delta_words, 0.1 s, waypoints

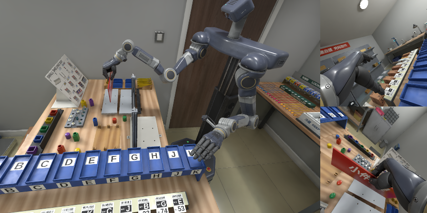R -272 496 895, -3 100 -1, -98 -3 -21, 0, tips 15 40 124, 21 53 126, 6 53 125, -10 41 57, -20 37 58. L 203 539 385, -57 63 -53, 40 77 49, 96, tips 15 12 123, 21 -106 124, 4 -106 125, -13 -107 122, -28 -104 102. Base. Camera 1610, 6 61 79, 100 -10 0

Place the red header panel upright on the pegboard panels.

R right 30 up 55 near 55 ccw 1 tipright 1 open 1t503527488i499488495m499490494r500499500l501500500 L down 1 cw 1 B500501500
